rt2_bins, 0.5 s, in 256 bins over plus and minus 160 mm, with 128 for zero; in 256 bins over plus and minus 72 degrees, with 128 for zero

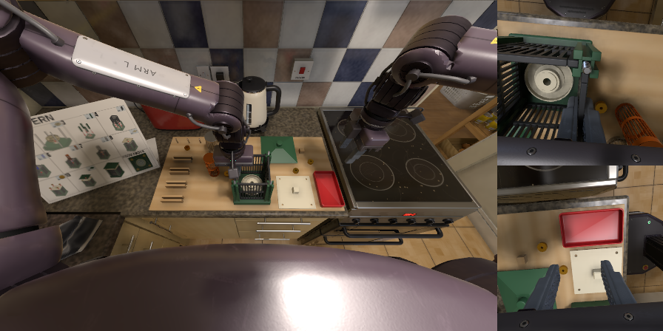R 433 -301 223, -1 0 -100, -100 -1 1, 48. L 410 41 141, 0 0 -100, 1 100 0, 5. Base. Head 0 57. Camera 126 -2 629, 54 0 -84, 0 -100 0

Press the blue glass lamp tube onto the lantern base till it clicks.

0 128 128 128 128 128 128 143 127 128 128 128 128 128 214 128 128 128 128 128
